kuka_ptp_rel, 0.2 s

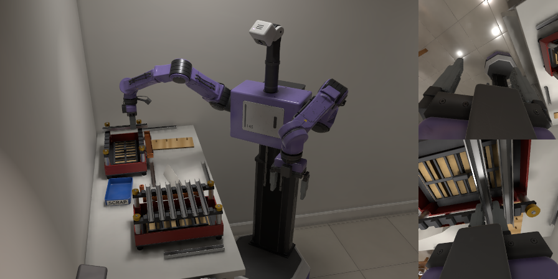R joints 133 12 -75 100 70 -76 -25, 271 -641 1044, 0 1 -100, -76 -65 -1, 19. L joints 141 18 17 64 5 -97 36, 601 301 1162, 0 0 -100, 0 -100 0, 94. Torso joints 783. Base. Camera 1759 678 1975, -76 -45 -46, -50 86 -1

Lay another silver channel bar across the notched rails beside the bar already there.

R: PTP_REL {A1 -0.41, A2 0.35, A3 0.70, A4 0.55, A5 0.15, A6 1.36, A7 -0.92}
R: GRIP(0.0)
L: PTP_REL {A1 0.12, A2 0.12, A3 -0.04, A4 0.15, A5 -0.06, A6 0.07, A7 -0.07}
